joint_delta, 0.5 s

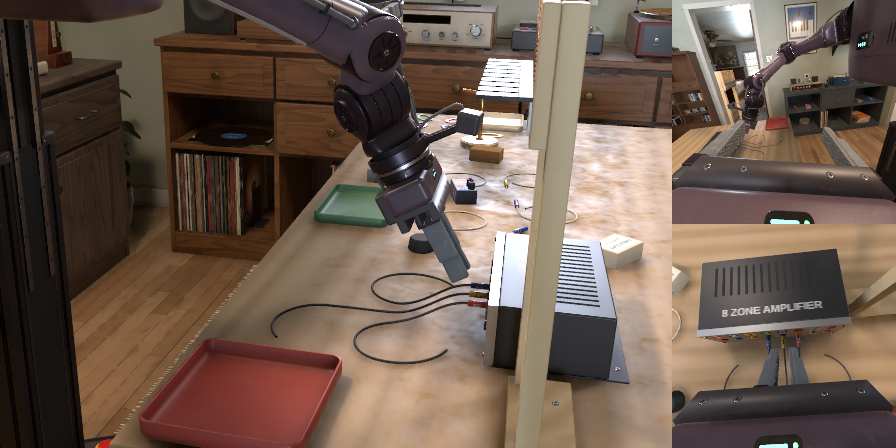R joints 77 42 -105 91 -44 -31 131, 590 -182 869, 50 0 -87, -1 -100 0, 14. L joints 38 84 -62 113 -18 63 -142, 384 166 1094, -8 -99 -7, -98 9 -19, 110. Torso joints 789. Camera 631 -1041 1224, -19 92 -34, 98 21 2

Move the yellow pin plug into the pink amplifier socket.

R479465489428542522468500 L500501500501501500501500
